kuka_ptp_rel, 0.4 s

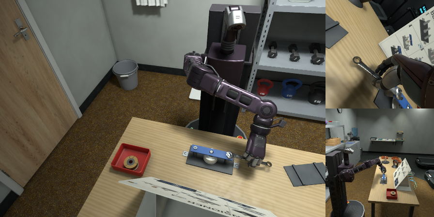R joints 116 -11 -106 71 -96 78 -108, 521 165 46, -1 -19 -98, 99 13 -3, 18, tips 13 24 105, 20 55 106, 5 56 105, -9 34 55, -18 33 50. Torso joints 461. Base. Camera 1013 40 771, -65 -28 -71, -32 95 -8

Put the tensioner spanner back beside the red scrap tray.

GRIP(3.4)
SET_thumb({thumb_x 0.1, thumb_y 5.4, thumb_z 0.1})
SET_index({index_x 0.1, index_y -6.9, index_z 0.2})
SET_middle({middle_x 0.0, middle_y -5.7, middle_z 0.1})
